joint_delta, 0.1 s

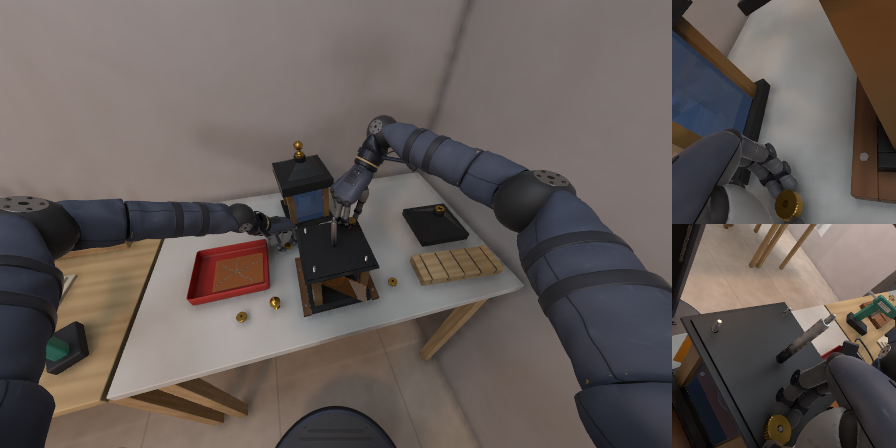R joints 90 15 -90 55 127 -92 -94, 562 -38 179, 0 1 -100, -69 72 1, 17, tips 15 30 124, 23 63 125, 5 62 124, -10 43 56, -22 42 51. L joints 90 38 -122 85 80 -22 18, 613 159 14, 2 0 -100, -78 63 -1, 23, tips 16 -29 123, 23 -67 124, 6 -67 124, -10 -40 64, -21 -39 58. Torso joints 696. Base. Head 0 45. Camera 132 0 591, 71 0 -70, 0 -100 0

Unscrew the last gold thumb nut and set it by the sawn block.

R505387479343463328239485t502519494i499491497m501492497r500499500l500500500 L498499500499496503503511t500507502i500495501m500495501r500500502l500500501 T502 B500500500 E500500
